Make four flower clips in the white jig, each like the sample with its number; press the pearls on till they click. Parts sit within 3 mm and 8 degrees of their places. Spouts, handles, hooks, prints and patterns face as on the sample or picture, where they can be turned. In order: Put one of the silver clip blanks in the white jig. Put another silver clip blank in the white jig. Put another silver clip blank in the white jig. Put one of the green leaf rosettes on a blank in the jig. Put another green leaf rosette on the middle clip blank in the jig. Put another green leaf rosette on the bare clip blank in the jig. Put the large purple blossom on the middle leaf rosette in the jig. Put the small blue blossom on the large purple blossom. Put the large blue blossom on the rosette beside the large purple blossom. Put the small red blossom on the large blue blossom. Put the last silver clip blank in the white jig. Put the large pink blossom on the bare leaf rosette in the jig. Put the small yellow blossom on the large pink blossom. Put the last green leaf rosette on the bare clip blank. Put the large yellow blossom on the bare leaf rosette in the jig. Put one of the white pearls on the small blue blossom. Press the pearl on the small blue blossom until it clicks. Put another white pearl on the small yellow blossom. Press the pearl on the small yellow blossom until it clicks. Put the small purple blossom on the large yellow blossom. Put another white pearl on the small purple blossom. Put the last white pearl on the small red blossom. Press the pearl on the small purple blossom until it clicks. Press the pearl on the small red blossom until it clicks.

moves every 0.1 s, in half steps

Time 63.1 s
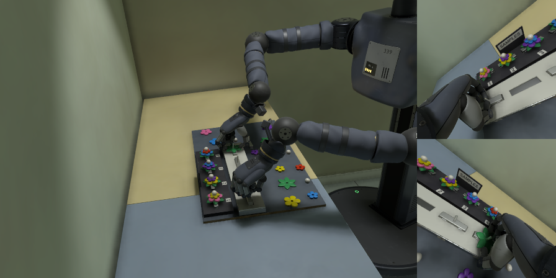C529 R507659508500600494400500490025t516519607i516575608m506544574r490541565l478539559e539590592 L513657441500600500598500520000t518464606i519446608m506457568r490458560l479460555e615617426

Rm500500501 Lt500504501i499496500
Lt500505501i499495500
Lt499512501i498486500m500500502r500500502l500500502
Lt498515501i497480500m500499503r500502503l500501503
Lt497512500i498484500m500499504r500501505l500501504
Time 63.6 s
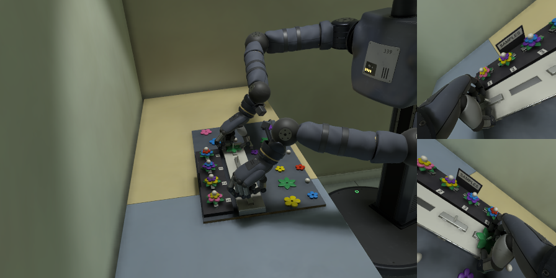C529 R507659508500600494400500490030t516516607i516578607m506544574r490541566l479539560e539590592 L513657441500600500598500520020t517478607i517429608m506456570r490459562l478460557e615617426

Lt498507500m500500505r500501503
Lr500500502
Li500499500r500500501l501500501
R500498500 L500498500t501501500r500500501
R500490500 L500490500
R502482501 L500482500
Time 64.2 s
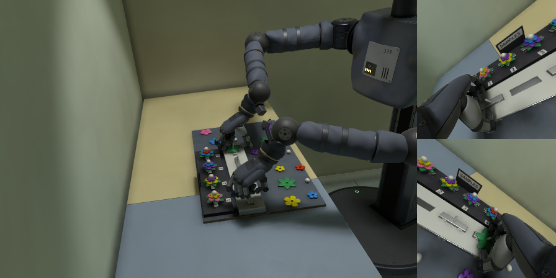C529 R507658508501600494400500490030t516516607i516578607m506544574r490541566l479539560e539590592 L513656441500600500598500520027t516483607i516424608m506456574r490460566l479461559e615617425

R507470504500504500500 L503472502500504500500
R514464508500508500500 L510470506500508500500
R535470520501512498500 L531482518500512500500
R554480534501518498500 L553498533503518499500
R573494542500522500500 L568508542504522500500e551514467
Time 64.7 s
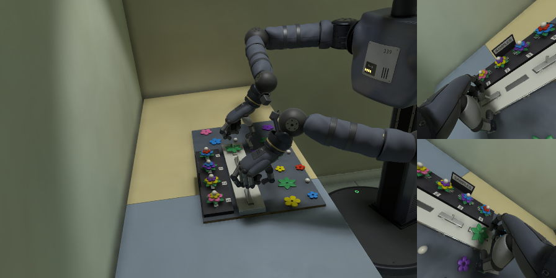C529 R512651511501600494400500497030t516516607i516578607m506544574r490541566l479539560e539586596 L518651444500600500599500513028t516483607i516424608m506456574r490460566l479461559e619617422

R579506546500522500500 L575512546504522500500
R581516547500522500500 L577518547504522500500
R578524548501522498500 L573520545504522500500
R566526541501518498500 L561520538504520498500
R552526530501516498500 L547520530504518498500
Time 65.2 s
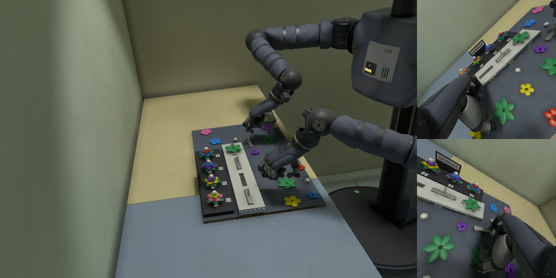C529 R534655525499600493402500519030t516516607i516578607m506544574r490541566l479539560e540590600 L539656457500600504599500490028t516483607i516424608m506456574r490460566l479461559e633621415

R535524520503514499500 L530518520504514498500
R519520511503510499500 L517516510504510498500
R507512504 L508508502
hold
L499500502502500501500
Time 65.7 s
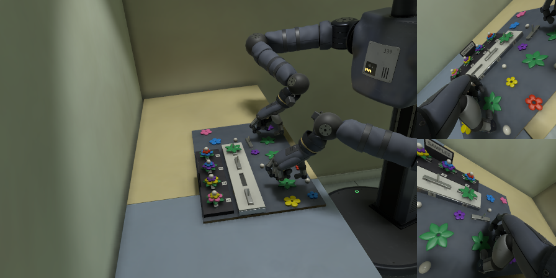C529 R539659528498600494404500527030t516516607i516578607m506544574r490541566l479539560e540593599 L544659460501600506598500482028t516483607i516424608m506456574r490460566l479461559e636622414

hold
hold
hold
R502512501 L502512501
R502524501 L502524501
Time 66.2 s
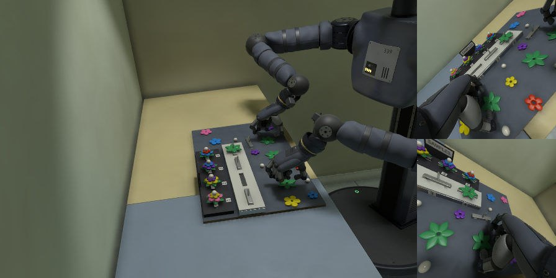C529 R540661528499600494404500527030t516516607i516578607m506544574r490541566l479539560e540593599 L544661460501600506598500482028t516483607i516424608m506456574r490460566l479461559e637623414

R500526500 L499526502
R500520500 L499520502
R500516500 L500516500
R500512500 L501510498
L500504500
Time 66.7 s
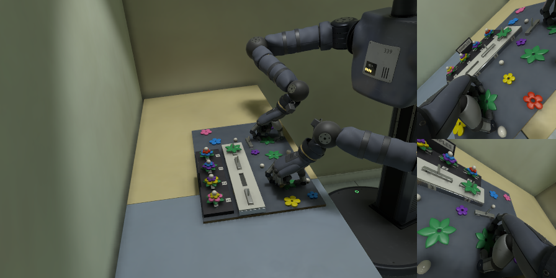C529 R539665528499600494404500527030t515516607i516578607m506544574r490541566l479539560e540596598 L544665461501600506598500482028t516483607i516424608m506456574r490460566l479461559e637625415

hold
Rt501499500 L500504500t499500500
hold
Rt501503500i500496500
Rt501505500i501495500
hold
Rt500502500i500498500
R500502500t500502499i500498499m500500497r500500498l500500498 Lt500500499
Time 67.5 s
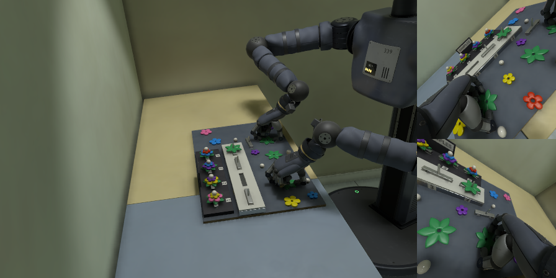C529 R539665528499600494404500527023t516520607i517574607m506544574r490541566l479539560e540596598 L544665461501600506598500482028t516483607i516424608m506456574r490460566l479461559e637625415

Rr500500497
R500500500i500498500m500500497l500500497
R500492500t500501500m500500497r500500497
R498482499t500502500i500498500m500500497r500500497l500500498 Li500499500
R493472492t500503500i500497500m500500497l500501498
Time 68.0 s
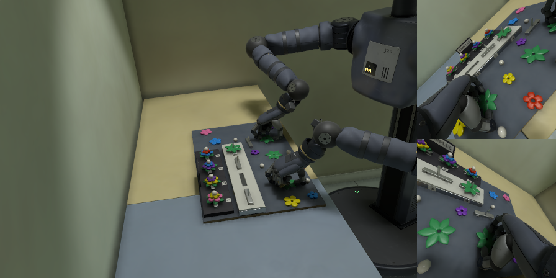C529 R539663528499600494404500527022t516521606i517572607m506544570r490541562l479539556e540595598 L544665461501600506598500482027t516482606i516424607m506456574r490460566l479461559e638625415

R487464483r499501498
R475460467499498502500
R464462451t501501500r500501500 Lt500501500
R453466438m500500501r500500501l500500501
R447472428m500500502r500499502
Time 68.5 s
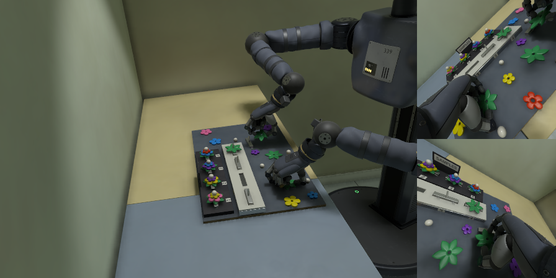C529 R533654519498600494403500526019t517523606i517571607m506544568r490541560l478540555e539590591 L544665461501600506598500482027t516482606i516423607m506456574r490460566l479461559e637625415

R443478423500498500500m500500503r500499502l501499502
R441484422r500500502
R441490422498498499500t499500500i500500499m500500502r500500502 Lt500501500i499500501
R443494423l500500501
R451500434499498502500m500500501l500500501 Lt500502500
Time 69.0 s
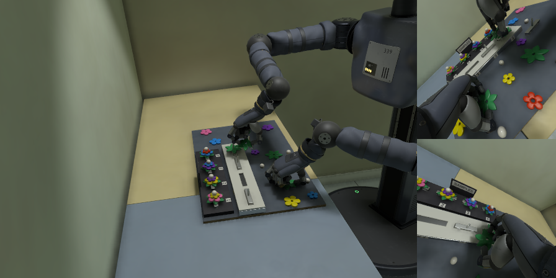C529 R516649496500600494403501524019t517523606i517571607m506544571r490541563l479539557e540588573 L544665461501600506598500482027t516482606i516424607m506456574r490460566l479461559e637625415

R461504447m500500501r500500501
R475510464i500499500
R484512479m500500501
R492508490
Rl500500501
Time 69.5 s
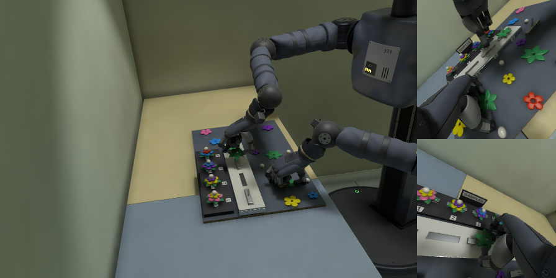C529 R509651487499600494403500524019t516523606i517571607m506544572r490541564l479539558e541590564 L543665461501600506598500482027t516483606i516424608m506456574r490460566l479461559e637625415

hold
Lt501501500
Li500499500
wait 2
R500502500500506500500 Li499499500
R500506500500512500500
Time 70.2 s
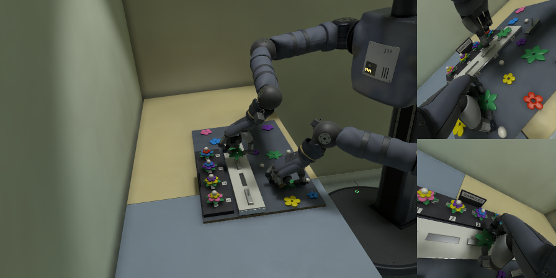C529 R509651487498600493404500527019t516523606i517571607m506544573r490541564l478539559e541590563 L544665461501600506598500482028t516483606i516423607m506456574r490460566l479461559e637625415

R500508500500510500500
R500508500
R500510500 Lt500501500
R500514500
R500522500
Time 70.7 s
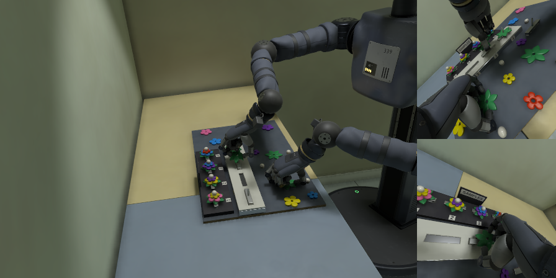C529 R509654487498600493405500530019t516523606i517571607m506544573r490541564l478539559e542591562 L544665461501600506598500482028t516483606i516423607m506456574r490460566l479461559e637625415

R500528500
R500524500
R500514500
hold
hold
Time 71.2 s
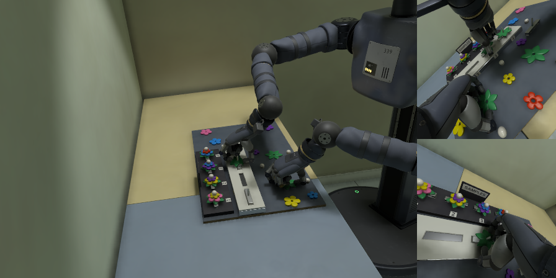C529 R509659487498600494405500530019t516523606i517571607m506544573r490541564l478539559e542594562 L544665461501600506598500482028t516483606i516423607m506456574r490460566l479461559e637625415

hold
Lt500498500i500501500
Lt500497500i500503500m500500498r500500499l500500499
Rt500498500i500502500 Lm500500497r500500497l500500497
Rt500497500i500503500 Lm500500497
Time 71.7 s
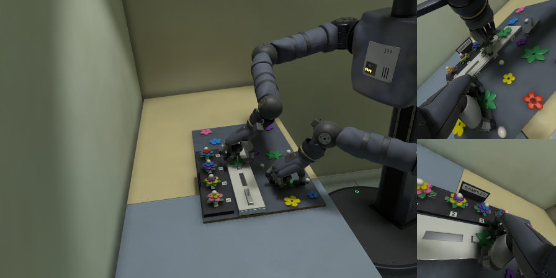C529 R509659487498600494404500530021t516522606i517572607m506544573r490541564l478539559e542594562 L544665461501600506598500482025t516481606i516425607m506456572r490460564l479461558e637625415

Rt498495500i499505500 Lt500498500i500502500m500500497r500500497
Rt498495501i499505500 Lt500498500i500502500m500500497r500499497l501499498
Rt500496500m500500501r500500501 Lm500500497
Rt501498500 Lt500498500i500502500l500499498
Rt501499500m500500501r500500501l500500501
